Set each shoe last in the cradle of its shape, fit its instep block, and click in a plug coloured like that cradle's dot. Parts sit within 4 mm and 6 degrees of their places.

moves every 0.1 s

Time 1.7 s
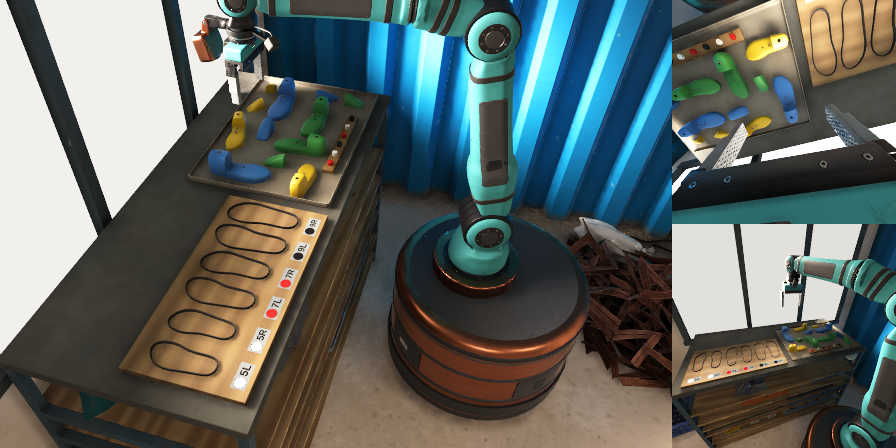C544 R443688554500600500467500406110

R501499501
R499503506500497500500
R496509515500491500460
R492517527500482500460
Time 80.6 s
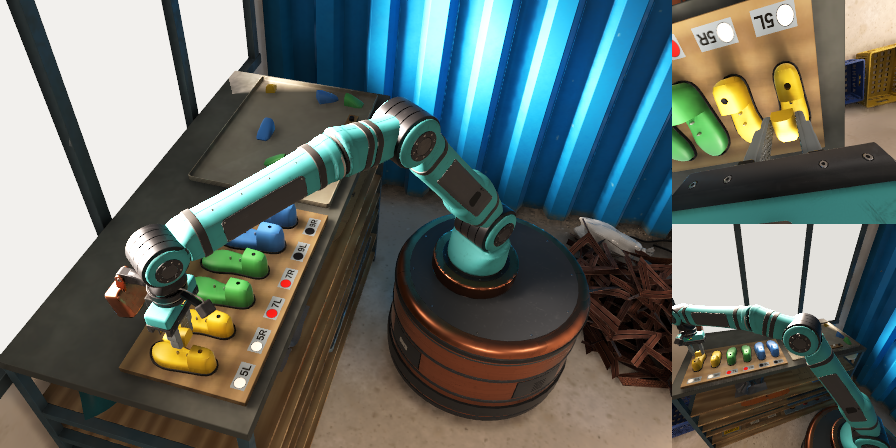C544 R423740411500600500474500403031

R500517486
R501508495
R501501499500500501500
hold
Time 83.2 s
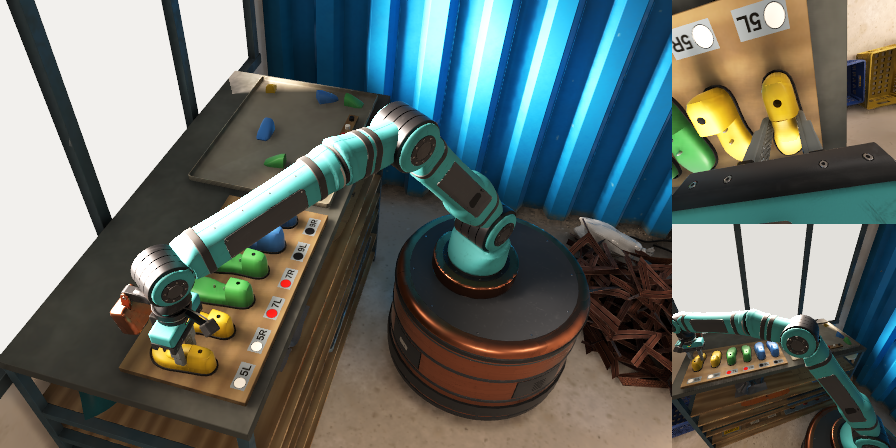C544 R424748409500600500474500404043

hold
hold
R501491501
R501479501
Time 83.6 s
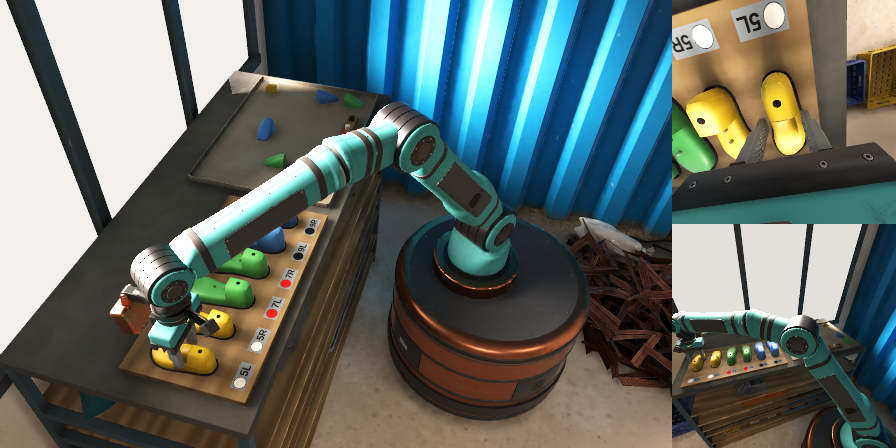C544 R424748409500600500474500404045

R501466504
R502455509500501500500
R503455524500502500500
R505461543500504500500
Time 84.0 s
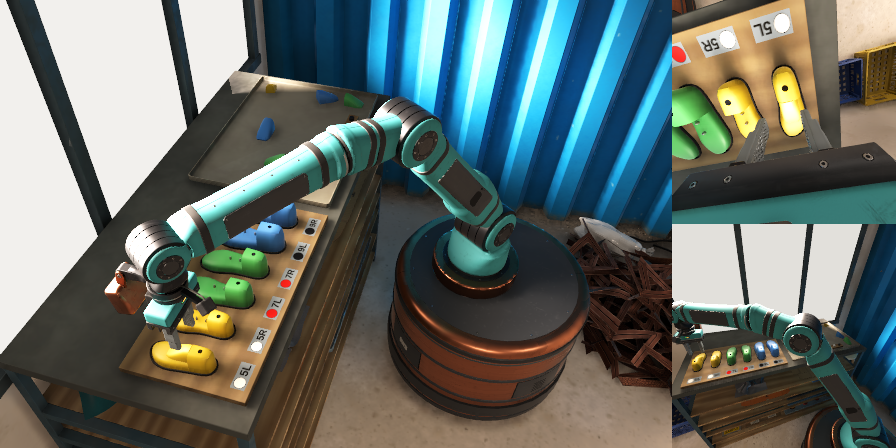C544 R424736411500600500473500404045

R507474563500506500503
R508486576500508500500
R508494583500509500500
R509499585500510500500
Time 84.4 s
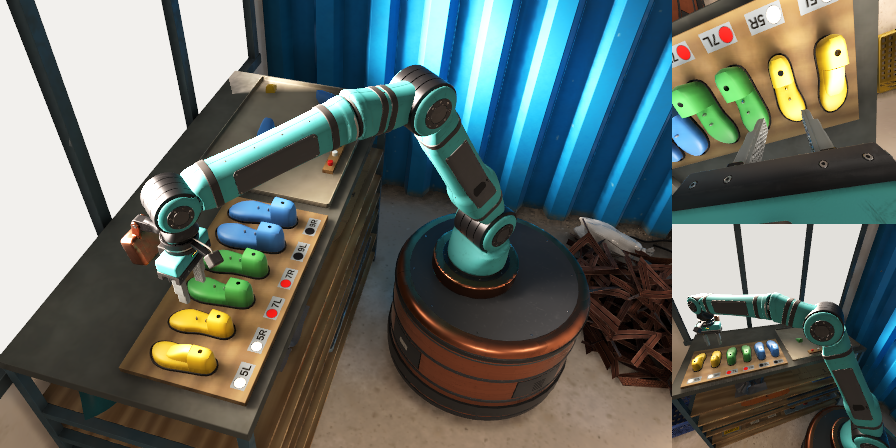C544 R426729437500600499464500407048

R509502585500510500500
R509502585501511500500
R508503585501512500500
R508502586501513501500
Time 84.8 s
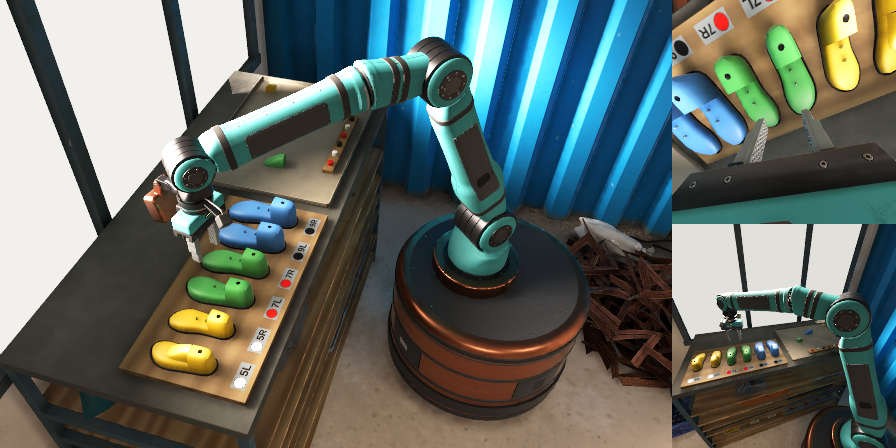C544 R428731465500600499452500412048

R508503586500514501500
R509502586500514500500
R508502585501514500500
R508502585501515500500
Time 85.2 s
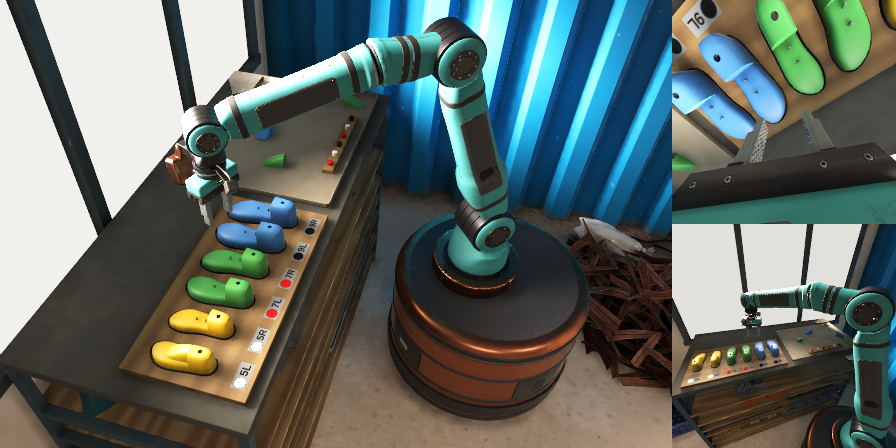C544 R430732494500600499438499421048

R508503585501515500500
R508502586501515500500
R508503586501515500500
R508502586501516500500
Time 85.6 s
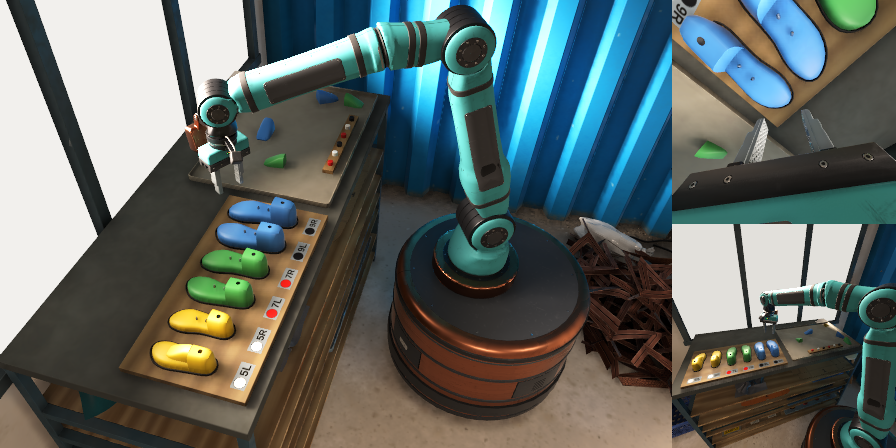C544 R431734522500600499426500433048

R508503585501516500500
R508503585501516500500
R508502585501516500500
R508503586501516500500
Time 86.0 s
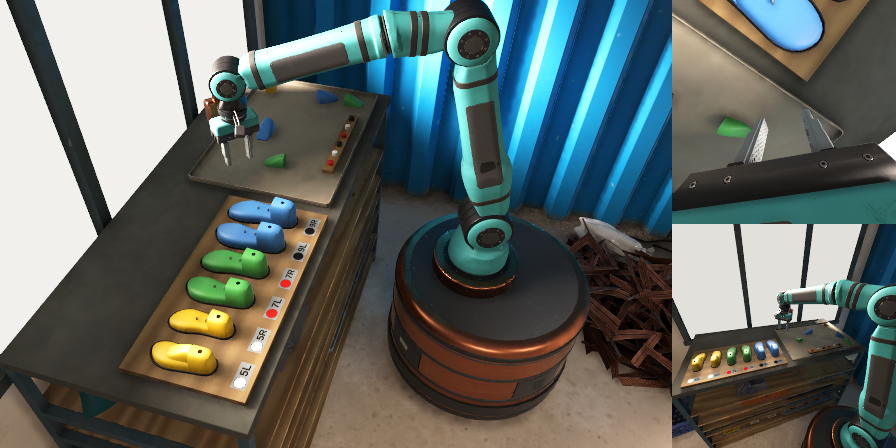C544 R433735550500600500414500448048

R508502586501516500500
R508503586501515500500
R508502586501515500500
R508503586500515500500
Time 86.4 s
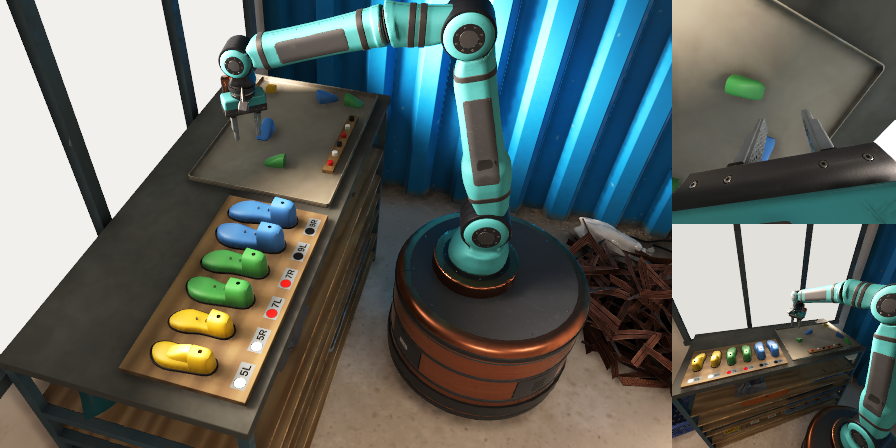C544 R435736578500600500407500464048

R507503586500515500500
R507503586501514500500
R507503586501513500500
R507503586501513500500
